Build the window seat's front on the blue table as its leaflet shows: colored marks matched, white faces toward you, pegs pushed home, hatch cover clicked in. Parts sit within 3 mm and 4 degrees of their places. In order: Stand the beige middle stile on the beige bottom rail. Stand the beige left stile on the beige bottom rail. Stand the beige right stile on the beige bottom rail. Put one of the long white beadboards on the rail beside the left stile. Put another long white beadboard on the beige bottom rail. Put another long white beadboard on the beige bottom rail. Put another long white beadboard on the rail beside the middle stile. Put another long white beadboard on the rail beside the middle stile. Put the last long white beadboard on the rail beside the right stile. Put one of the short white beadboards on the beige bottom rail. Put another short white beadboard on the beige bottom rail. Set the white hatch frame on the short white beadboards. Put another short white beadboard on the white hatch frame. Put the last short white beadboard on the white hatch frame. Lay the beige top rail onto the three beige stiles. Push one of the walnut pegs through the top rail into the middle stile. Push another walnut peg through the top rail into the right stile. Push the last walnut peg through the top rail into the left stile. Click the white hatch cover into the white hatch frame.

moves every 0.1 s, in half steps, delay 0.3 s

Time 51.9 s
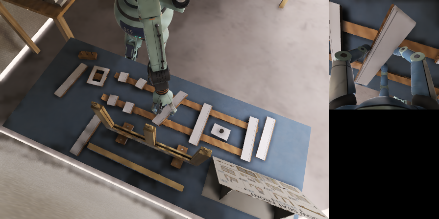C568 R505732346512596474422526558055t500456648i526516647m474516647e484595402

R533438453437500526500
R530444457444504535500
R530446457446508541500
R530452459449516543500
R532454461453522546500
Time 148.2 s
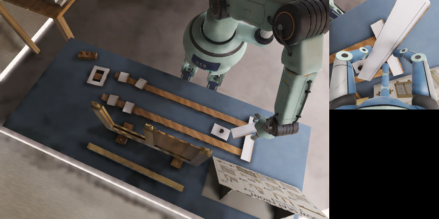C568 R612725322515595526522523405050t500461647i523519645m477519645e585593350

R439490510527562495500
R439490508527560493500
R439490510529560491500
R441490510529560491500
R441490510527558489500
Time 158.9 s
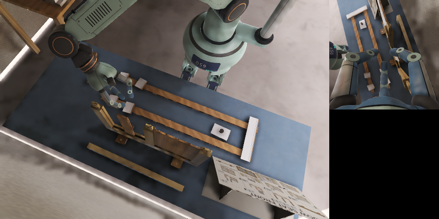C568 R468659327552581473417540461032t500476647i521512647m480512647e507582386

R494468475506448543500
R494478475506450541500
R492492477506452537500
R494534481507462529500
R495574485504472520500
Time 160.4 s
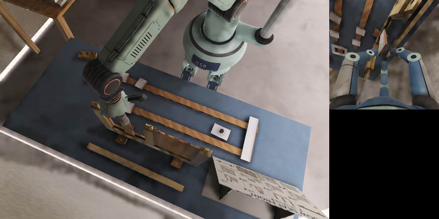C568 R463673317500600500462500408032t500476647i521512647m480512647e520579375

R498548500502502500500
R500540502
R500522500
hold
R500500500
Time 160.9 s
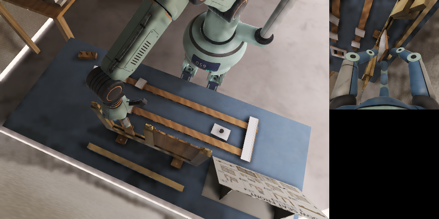C568 R463681317500600502461502408032t500476647i521512647m480512647e518582373

hold
Rt500505500i495497500m504497500
hold
Rt500505500i495497500m504497500
Rt500505500i495497500m505497500
Rt500505500i495497500
Rt500505500i495497500m505498500
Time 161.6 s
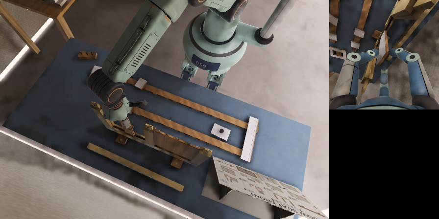C568 R463683317500600501461501408025t500479647i518510647m482510647e518583373

Rt500505500i494497500m505497500
Rt500500499i499499500m505497500
Rt500499499i500499499m505496499
Rm506496499
Rm506496499
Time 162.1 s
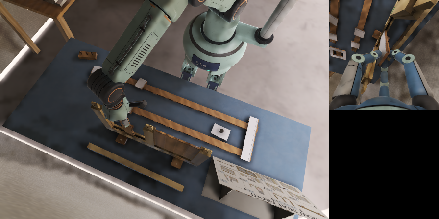C568 R463683317500600501461501408013t500485647i512507648m488508647e518583373

hold
Rt500504499i495497498m504497497
Rt500509496i489494494m509493493
Rt500514493i484491490m514490488
hold
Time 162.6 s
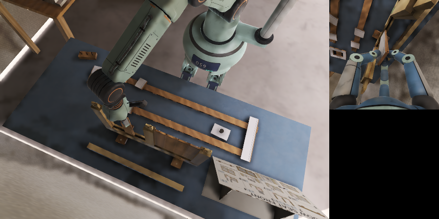C568 R463683317500600501461501408010t500483647i512506647m494505647e518583373

Rt500513494i486492492m513490491
Ri487492492
hold
hold
R500472500
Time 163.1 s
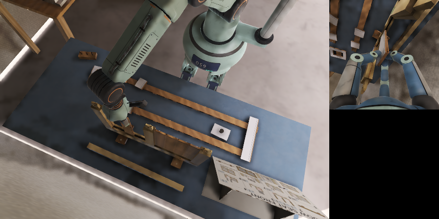C568 R463683317500600501461501408004t500484646i507505645m496504645e518583373

R502440500
R508414503
R516398506502500498500
R529384509504500496500
R541382512506500497500
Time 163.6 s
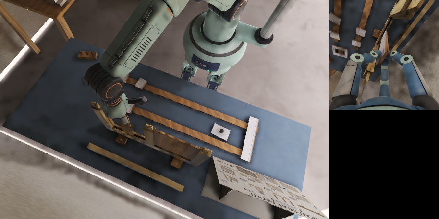C568 R463674317500600501461501408004t500484646i507504645m496504646e519580374

R545382513506500497500
R547382513506500497500
R545382513504498496500
R545382511504498496500
R538394500
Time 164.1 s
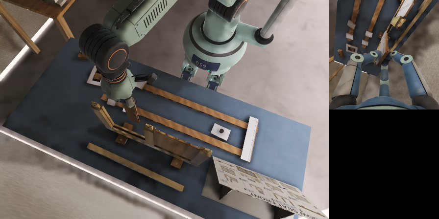C568 R473643320502600505461505408004t500484646i507504645m496504646e528570381

R524412482
R500444460502500500500
R482484442
R479516448
R487534467
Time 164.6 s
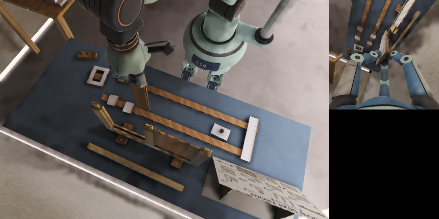C568 R482614320503600507461507408004t500484646i507504645m496504646e533566383

R495536485
R498530496
R500518498
Rt500514493m512491491
R500500500
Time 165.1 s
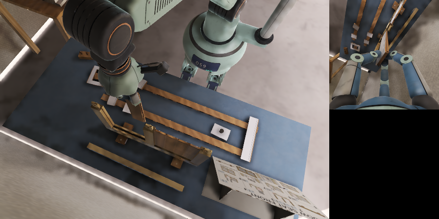C568 R478619310503600508461508408004t500484646i507504645m496504646e527576373

hold
hold
R500504502496502502500
R500508504492502503500
R500506504
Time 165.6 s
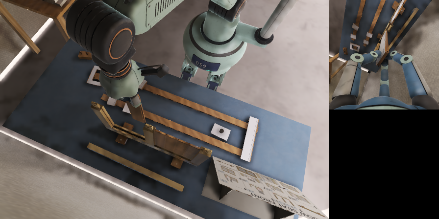C568 R478621310503600508461508408004t500484646i507504645m496504646e528575374

hold
hold
hold
hold
R500500498
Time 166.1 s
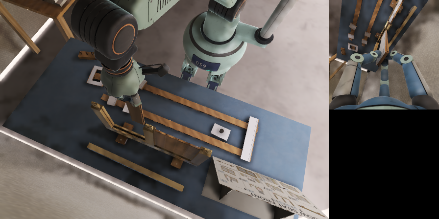C568 R478622311502600504460504408004t500484646i507504645m496504646e529572377

R500504498
R500506498
R500508500
R500510500
R500508500
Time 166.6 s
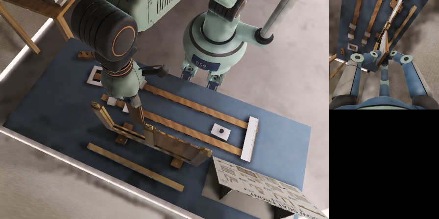C568 R478623310502600504460504408004t500484646i507504645m496504646e529573376

R500508500
R500510500
R500510500
R500508500
Rm511492492
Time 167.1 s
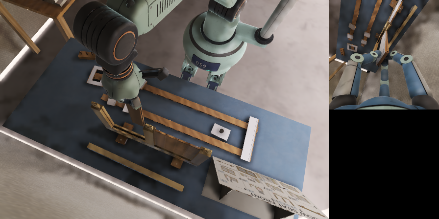C568 R478625310502600504460504408004t500484646i507504645m496504646e529572376

hold
R500500500
hold
R500504500
R502526500
R502550500
R500574502500502500500
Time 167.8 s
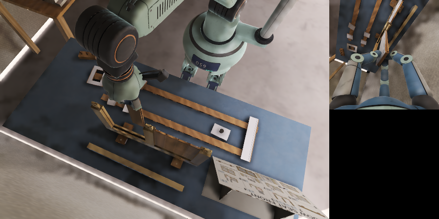C568 R478627310502600504461504408004t500485646i507505645m496504646e529572377

R500592502
R500598500
R500598500498500500500
R500600502
R500598502
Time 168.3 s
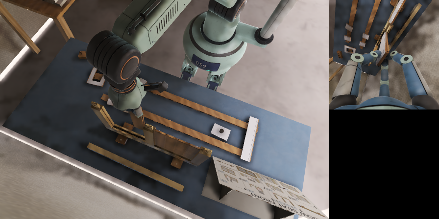C568 R478643310502600504460505409004t500485646i507505645m496505646e530572377

R500594500
R502590500
R502566500
R500546502
R500532502
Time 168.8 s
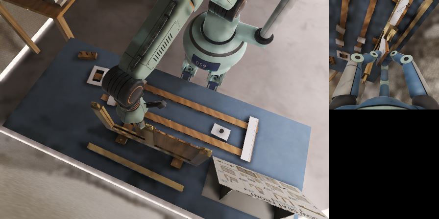C568 R478670311502600504460504409004t500485646i507505645m496505646e527577373

R500522500
R500510500
R500502500
hold
hold
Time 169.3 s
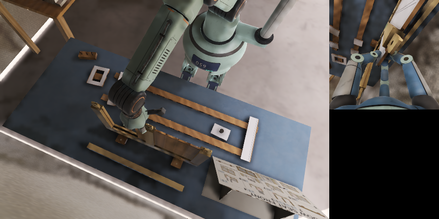C568 R478683311502600503460504409004t500485646i507505645m496505646e525580370

Rt500507497i493496496m506496497
Rt500501500i499500500m501500500
Rt500498500i502501500m498501500
Rt500497500i503501500m497501500
Rm498501499
hold
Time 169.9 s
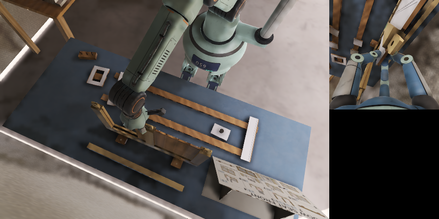C568 R478683311502600503460504408006t500484647i508506646m495505646e525580370

hold
Rt500503500
hold
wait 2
Rt500501499
hold
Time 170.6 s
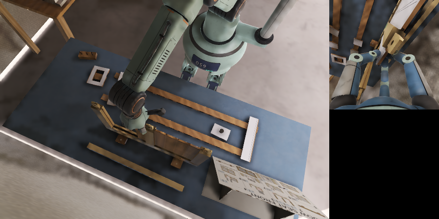C568 R478683311502600503460504408010t500483647i510506645m493507646e525580370

R500486500t500491499i512506500m486507501
R500462500t500476499i526514500m471515500
R500434500t500472499i528516500m470515500
R500410500t500482500i519510501m480510500
R504394500t500494500i508504500m492504500
R512390501502498498500t500500501i502501501
R540422504504492498500
